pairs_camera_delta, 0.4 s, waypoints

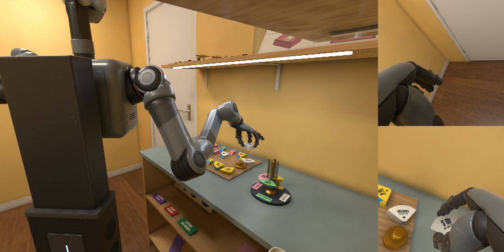R 272 92 937, 3 94 35, 94 -14 30, 61, tips 18 45 120, 28 92 125, 6 153 101, -17 93 121. L -761 -168 1037, 2 97 25, -6 25 -97, 96, tips 17 13 122, 29 -106 123, 6 -107 125, -18 -107 121. Base. Camera 495, -1 -97 -25

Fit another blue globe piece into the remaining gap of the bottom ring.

R: position x=+36 y=-15 z=-58 rotation rx=-0.2 ry=+36.8 rz=+10.3 grip=-15 thumb thumb_x=+2 thumb_y=+7 thumb_z=-3 index index_x=-1 index_y=-8 index_z=+0 ring ring_x=+0 ring_y=+0 ring_z=+0 | L: position x=+0 y=+0 z=+0
